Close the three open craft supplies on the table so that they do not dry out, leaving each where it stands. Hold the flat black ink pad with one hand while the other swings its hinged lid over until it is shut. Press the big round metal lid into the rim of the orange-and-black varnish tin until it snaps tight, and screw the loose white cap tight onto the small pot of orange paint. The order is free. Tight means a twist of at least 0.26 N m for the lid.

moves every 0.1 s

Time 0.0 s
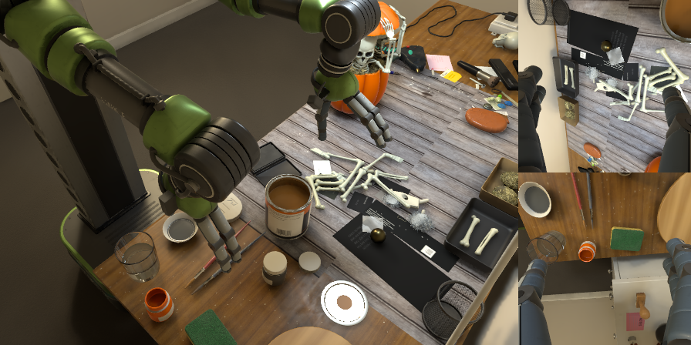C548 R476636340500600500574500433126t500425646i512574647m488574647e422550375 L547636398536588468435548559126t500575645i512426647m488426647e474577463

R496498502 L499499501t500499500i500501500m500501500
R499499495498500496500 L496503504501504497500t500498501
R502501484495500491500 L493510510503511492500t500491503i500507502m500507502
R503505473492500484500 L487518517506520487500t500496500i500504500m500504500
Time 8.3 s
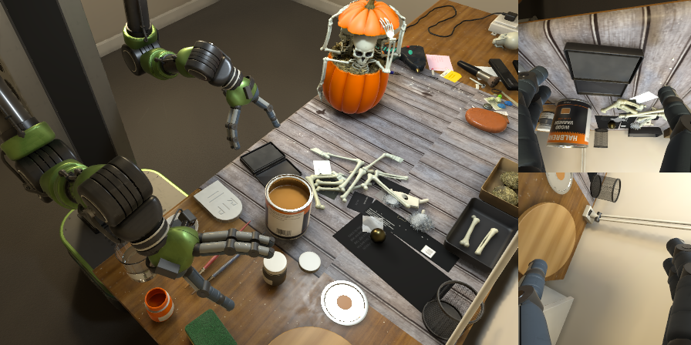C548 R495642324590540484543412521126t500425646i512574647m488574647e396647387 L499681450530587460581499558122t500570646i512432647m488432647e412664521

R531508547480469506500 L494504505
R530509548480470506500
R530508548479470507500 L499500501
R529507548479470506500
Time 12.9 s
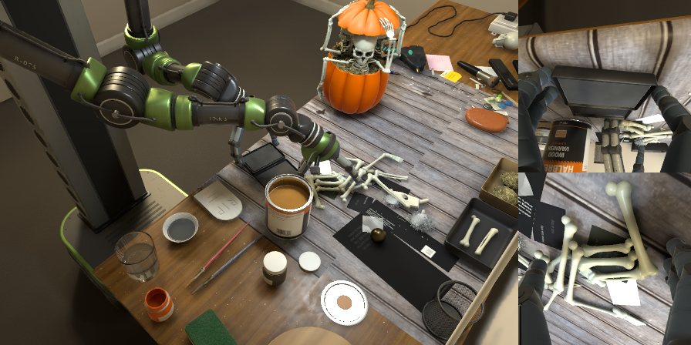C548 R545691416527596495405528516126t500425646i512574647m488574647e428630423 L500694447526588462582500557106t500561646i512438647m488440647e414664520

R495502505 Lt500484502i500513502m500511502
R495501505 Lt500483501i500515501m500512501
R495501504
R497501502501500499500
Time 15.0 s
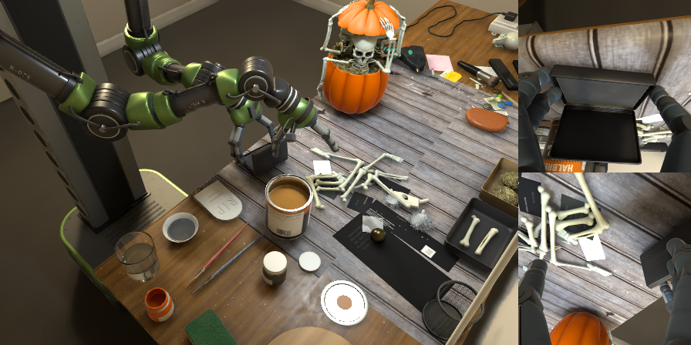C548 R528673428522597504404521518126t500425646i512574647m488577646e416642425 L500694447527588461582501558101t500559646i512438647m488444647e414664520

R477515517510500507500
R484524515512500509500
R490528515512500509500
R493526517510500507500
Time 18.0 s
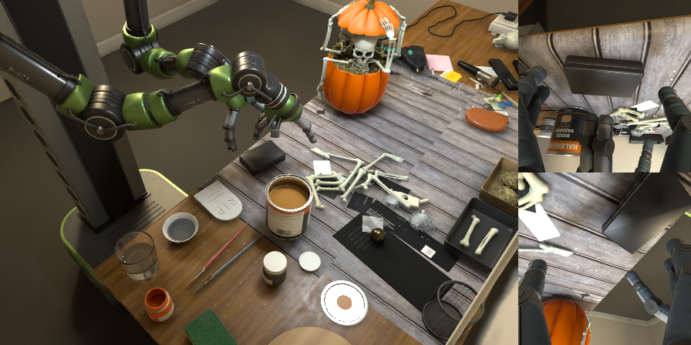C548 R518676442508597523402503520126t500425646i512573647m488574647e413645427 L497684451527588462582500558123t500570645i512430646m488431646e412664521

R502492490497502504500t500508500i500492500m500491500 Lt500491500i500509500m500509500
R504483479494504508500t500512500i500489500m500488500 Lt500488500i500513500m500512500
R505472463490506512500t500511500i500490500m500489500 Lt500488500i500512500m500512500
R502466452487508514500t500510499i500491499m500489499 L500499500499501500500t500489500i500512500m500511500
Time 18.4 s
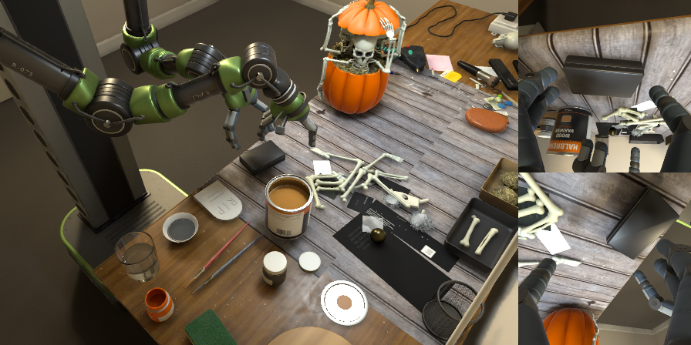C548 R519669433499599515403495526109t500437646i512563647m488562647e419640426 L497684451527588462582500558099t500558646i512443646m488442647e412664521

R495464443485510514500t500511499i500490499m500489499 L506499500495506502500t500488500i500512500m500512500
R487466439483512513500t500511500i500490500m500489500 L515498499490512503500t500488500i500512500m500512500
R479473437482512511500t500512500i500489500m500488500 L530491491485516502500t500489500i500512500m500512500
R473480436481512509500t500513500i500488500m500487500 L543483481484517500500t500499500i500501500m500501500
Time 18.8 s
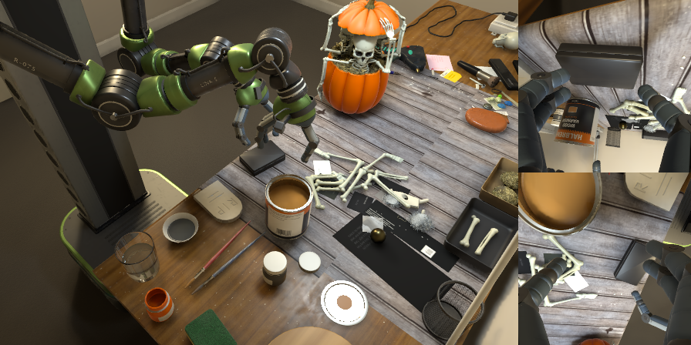C548 R514658410484599495410487541083t500450646i512550647m488549647e427631422 L504683449517583447589510544072t500545646i512456647m488456647e411664517

R467489436481512508500i500489500m500495500 L551476470487516499500t500493500i500506500m500506500
R462497437480512507500t500505500i500496500m500495500 L552473462492515499500t500497500i500503500m500503500
R458505440480512508500t500503500i500496500m500497500 L548472454496514501500t500495500i500505500m500505500
R455511442479512508500t500505500i500497500m500495500 L542472449500513502500t500497500
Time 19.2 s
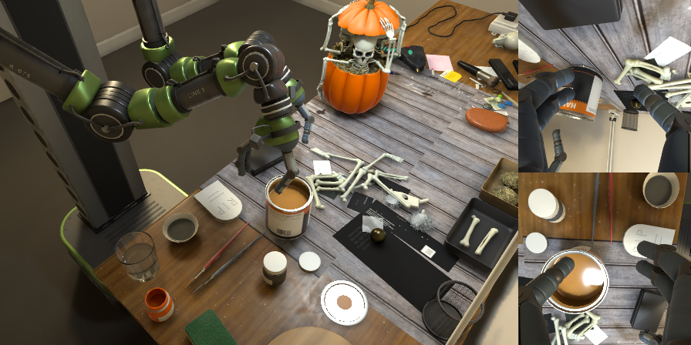C548 R503657389474594478417491556069t500457645i512543647m488543646e423635418 L521675437507577437595513527066t500542646i512459647m488459647e431666503

R452516445479512509500t500501500m500498500 L535471444503513502500t500487498i500510499m500510499
R450520447478511510500t500505500i500496500m500496500 L529471440505512502500t500498500i500502500m500502500
R450524449478510513500t500499500i500499500m500500501 L521472436506512503500t500492499i500506500m500507500
R450527451477510515500m500501500 L515473434508511503500t500505500i500497500m500498500
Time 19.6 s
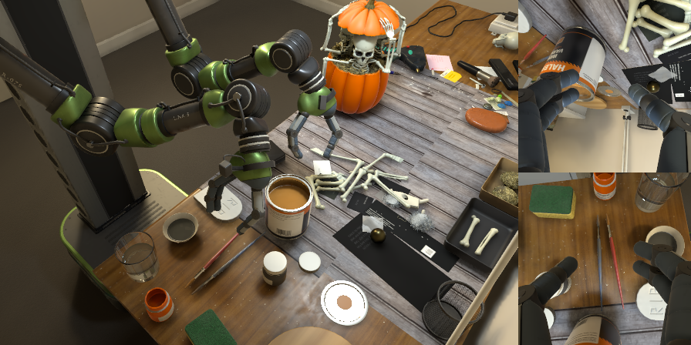C548 R486663368459581459427498569061t500461645i512540647m488539647e414644415 L533665415494581441598516512054t500535645i512464646m488464646e456660487

R451531453476509518500m500501500 L509476432509511502500t500504500m500498500
R452534455476507520500 L504480430510511500500i500497500
R456537457476504523500t500499500 L498489428511512499500
R461538462478501525500 L494500429512513497500
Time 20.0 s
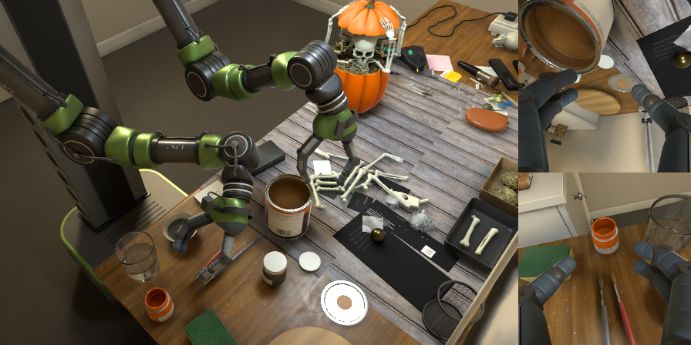C548 R468675351437553444434502575064t500459645i512540647m488540647e407649413 L536658390484587454599517499060t500539645i512463646m488463646e470647467

R470533470482498523500 L491517434512514495500
R479526479487497518500 L490532442511515493500
R488515489493498510500 L489545457509515492500
L490551471507514492500
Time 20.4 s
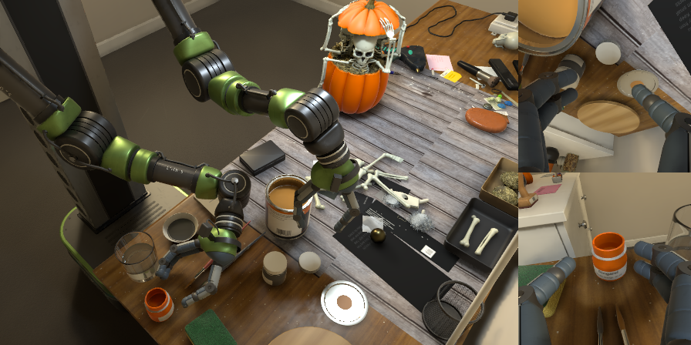C548 R459685341429525435433500574064t500459645i512540647m488540647e405650411 L532670366484595472597511480060t500539645i512462646m488462646e471636452

R498500500 L493546483505511493500
R499499501500500500500 L496535491503507495500
L497520496502504496500
hold
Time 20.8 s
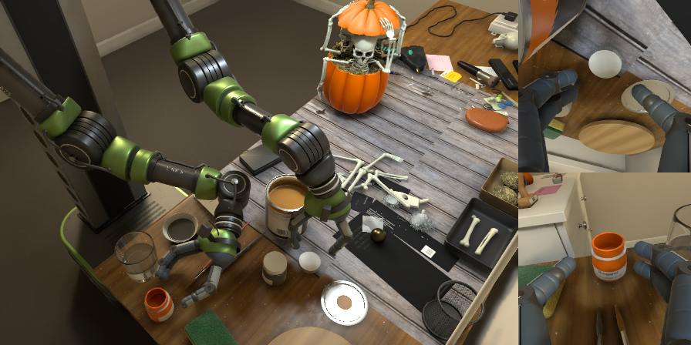C548 R459685341429525435432500574064t500459645i512540647m488540647e405650411 L531682363487597478596506472060t500539645i512462646m488462646e469635449

hold
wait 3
L500499501
hold
L500499501
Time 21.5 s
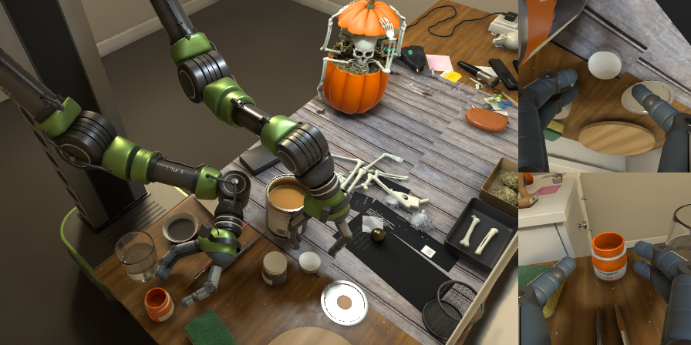C548 R459685341429525435432500574064t500459645i512540647m488540647e405650411 L531683363488597478596506472060t500539645i512462646m488462646e469635449

hold
hold
L498509500499500500500
L496519498
L495525497
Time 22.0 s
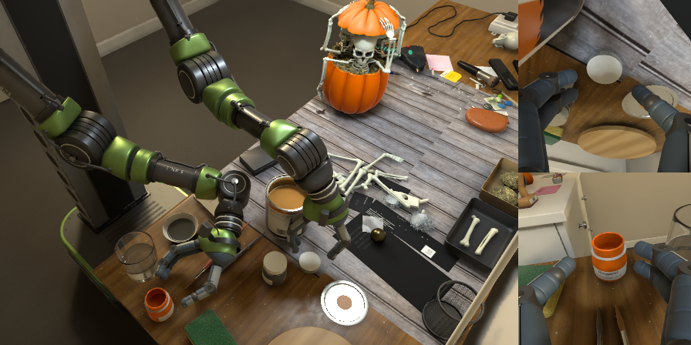C548 R459685341429525435432500574064t500459645i512540647m488540647e405650411 L530687362487597477596506472060t500539645i512462646m488462646e469635449

L495522496
L496519496
L496516496t500496500i500504500m500504500
L497511497t500488500i500512500m500512500
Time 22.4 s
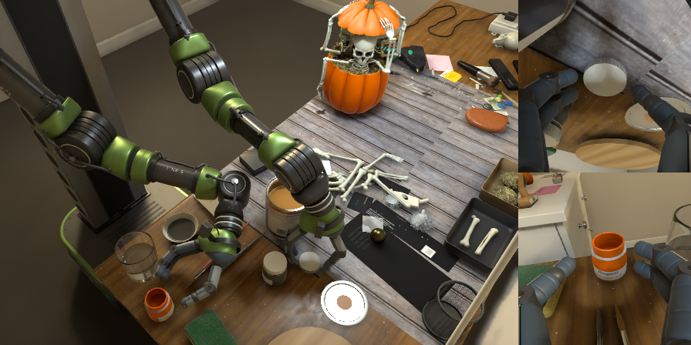C548 R459685341429525435432500574064t500459645i512540647m488540647e405650411 L529694361487597477596506472059t500539645i512463646m488463646e468635449

hold
L499501500t500499500i500501500m500501500
L499500501t500495499i500504499m500503499
Lt500490497i500509498m500506498
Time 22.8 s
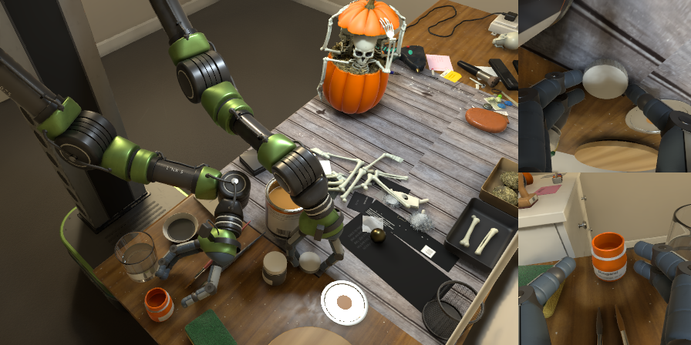C548 R459685341429525435432500574064t500459645i512540647m488540647e405650411 L529695360487597477596506472046t500532645i512469647m488470647e468634448

Lt500485496i500512497m500511497
Li500513497m500508498
Lt500486497i500516497m500507499
hold
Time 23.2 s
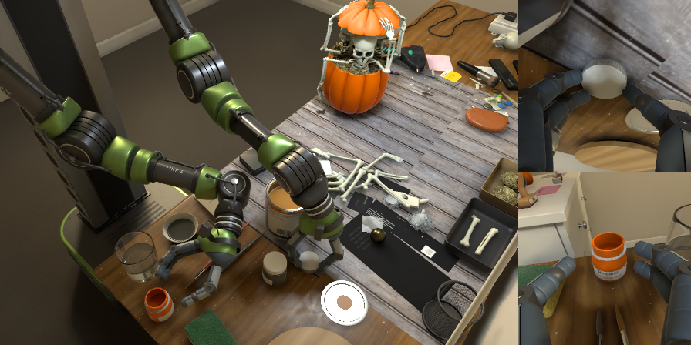C548 R459685341429525435432500574064t500459645i512540647m488540647e405650411 L529695360487597477596506472038t500528644i512469647m488477645e468634448

R498500500
R493506497499500500500 L499495501i500517496
R487513494 L499489501
R484516491 L501477500500497501500
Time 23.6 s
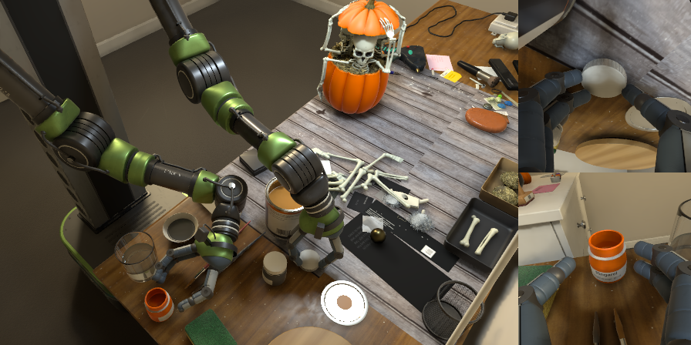C548 R457687340428524434433500574064t500459645i512540647m488540647e404650410 L529694361487597477596506472038t500528645i512469647m488478645e468635448

R485516490500501500500 L502465497500493502500
R488514491 L495455490501487503500
R490513493t500504500i500496500m500496500 L482452483503483503500
R493509496t500505500i500495500m500495500 L464458476505481503500
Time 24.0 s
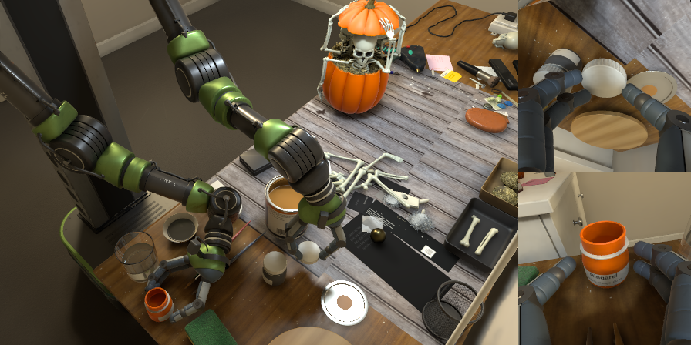C548 R453693337428524435433500574063t500459645i512539647m488540647e403651409 L528680357487596476599509486038t500528645i512469647m488478645e468631444

Rt500505500m500495500 L450467473505482502500
R497500499t500505500i500495500m500495500 L441477472505483501500
R498499499t500505500i500495500m500495500 L438483473504485500500
Rt500505500i500495500m500495500 L436489475503486499500
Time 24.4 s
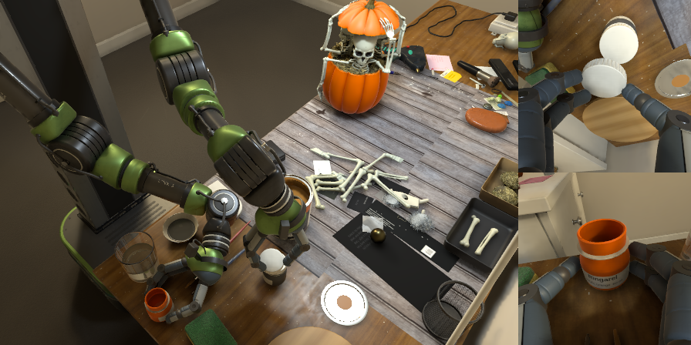C548 R452694336428524435433500574050t500466645i512533647m488533647e402651409 L505670346491598480599511510038t500528645i512469647m488478645e459625435

R499500500t500505500i500494500m500495500 L435492477502486498500
Rt500501500i500494500m500499500 L434495479502486497500
Rt500506499i500496499m500496499 L433498481501486497500
Rt500516496i500489497m500489497 L432501482499487496500
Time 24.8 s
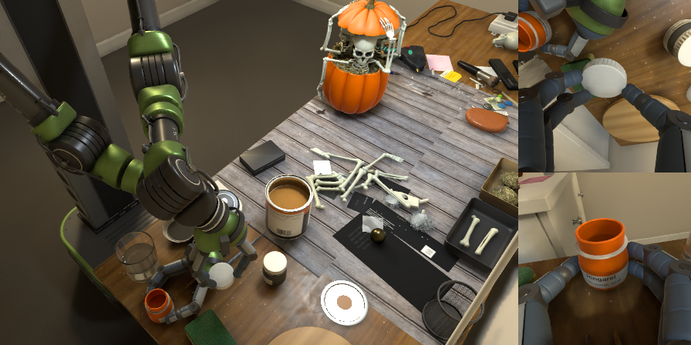C548 R452694336428524435433500574047t500467646i512531647m488532647e402651409 L481668337499598480596507528038t500528645i512469647m488478645e447622428

Rt500526492i500482495m500481495 L433506485498487496500
R499499501t500527491i500480494m500480495 L437510487497487497500
Ri500479494m500479495 L443513489496488498500
L456514492496490500500
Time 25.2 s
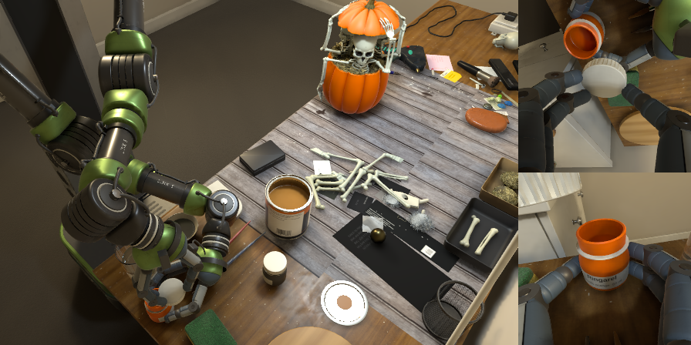C548 R451694336428524435433500574044t500469645i512530647m488531646e402651409 L459672332506597477590504543038t500528645i512468647m488478645e434619424

L469513496497492501500
L484508499
L493503500
L498500501499500500500
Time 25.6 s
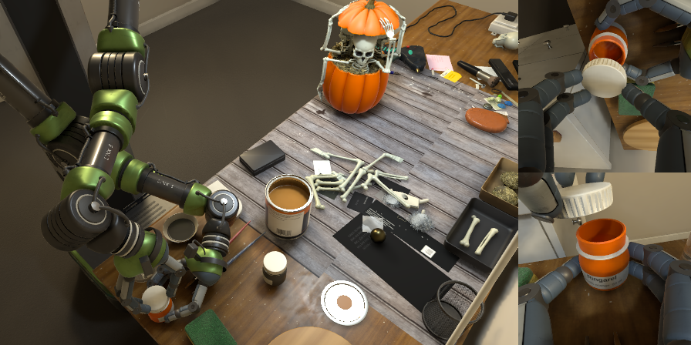C548 R451694336428524435433500574044t500469645i512530647m488531646e402651409 L453675331507597475588506548038t500528645i512468647m488478645e430617423

hold
hold
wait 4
R501499502
hold
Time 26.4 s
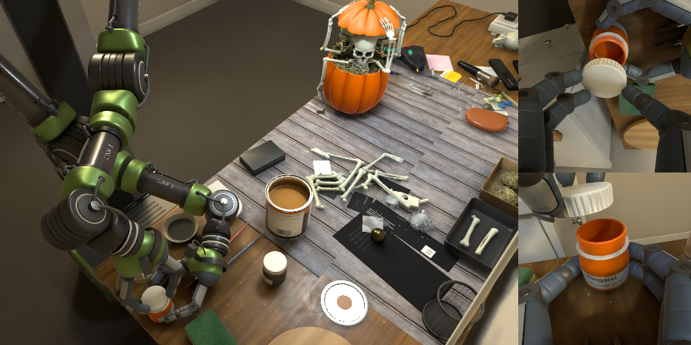C548 R451694336428524435433500574044t500469645i512530647m488531646e402651409 L453675331507597475588506548038t500528645i512468647m488478645e430618423

hold
hold
L498503507
L496507512
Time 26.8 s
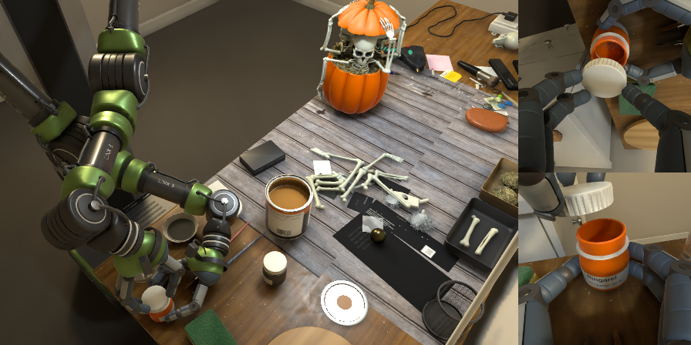C548 R452694336428524435433500574044t500469645i512530647m488531646e402651409 L453675331507597475588506548038t500528645i512468647m488478645e430618423

L496510513
L497510509
L499510505
L499509502
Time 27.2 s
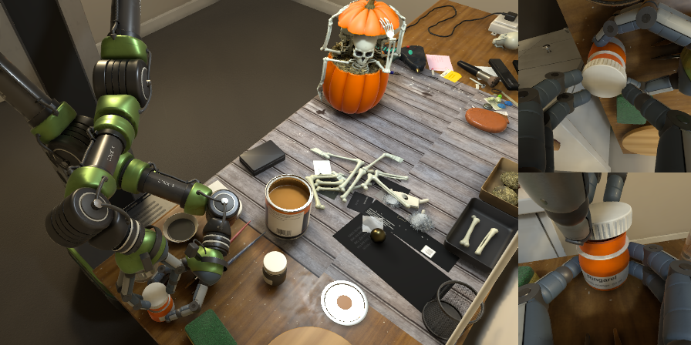C548 R452694336428524435433500574044t500469645i512530647m488531646e402651409 L451679334507597475588506548038t500528645i512468647m488478645e429624427

L500506502
hold
hold
L499501501500522500500t500489498i500515497m500504499
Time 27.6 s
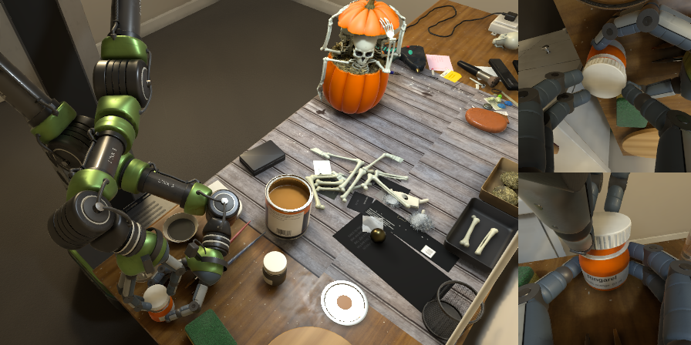C548 R452694336428524435433500574044t500469645i512530647m488531646e402651409 L451681334507597475588506548037t500527644i512469647m488478645e429624427

L499501500500544500500t500490498i500514497m500503499
L499501500500559500500t500491498i500515496
L500500500499562499500t500491498m500501499
L500500500499563499500i500514497
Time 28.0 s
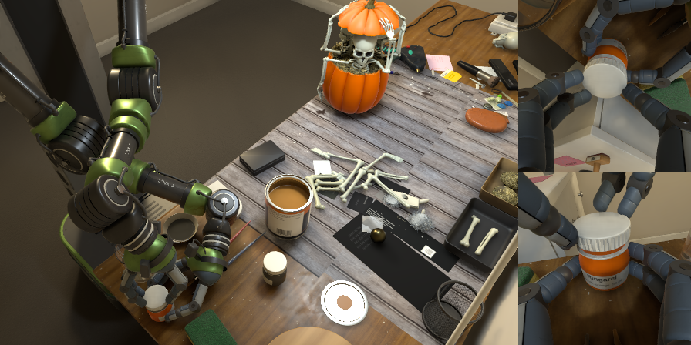C548 R452694336428524435433500574044t500469645i512530647m488531646e402651409 L451681334492597475600507497038t500528645i512469646m488478645e432635435

L499500500499563499500t500491498
L499500500499563500500t500490498m500501500
L499499500498560500500
L500499500498546500500t500489497i500515497
